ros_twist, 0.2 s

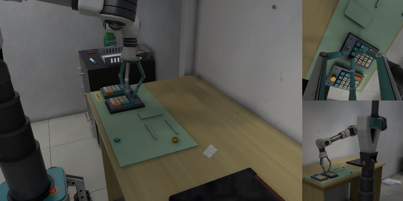R 490 -21 49, -12 -17 -98, -99 3 11, 24, tips 0 -19 199, 16 9 199, -16 9 199. Base. Camera 222 -960 528, 32 82 -47, 93 -37 -2

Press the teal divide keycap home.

twist: {linear: {x: -0.024, y: 0.008, z: 0.021}, angular: {x: 0.44, y: -0.33, z: -0.04}}
gripper: {position: 0.016}
thumb: {thumb_x: 0.000, thumb_y: 0.010, thumb_z: 0.000}
index: {index_x: -0.010, index_y: -0.005, index_z: 0.000}
middle: {middle_x: 0.005, middle_y: -0.005, middle_z: 0.000}
cmd_vel: {linear: {x: 0.000, y: 0.000}, angular: {z: 0.00}}
